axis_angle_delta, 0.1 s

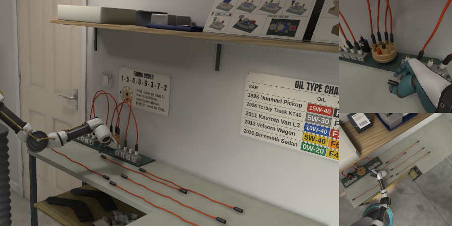R 589 -346 852, -3 59 -81, 100 7 0, 15, tips 15 26 125, 15 68 126, 6 44 74, -10 40 66, -21 39 59. Base. Camera -541 -1994 1595, 68 69 -25, 72 -69 6

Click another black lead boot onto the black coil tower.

position: 0.1 0.0 -0.3; rotation: -0.66 0.19 -0.73 0.2; gripper: 1.5; thumb: 0.0 0.0 0.0; index: 0.0 0.0 0.0; middle: 0.0 0.0 0.0; ring: 0.0 0.0 0.0; little: 0.0 0.0 0.0
base: 0.0 0.0 0.0
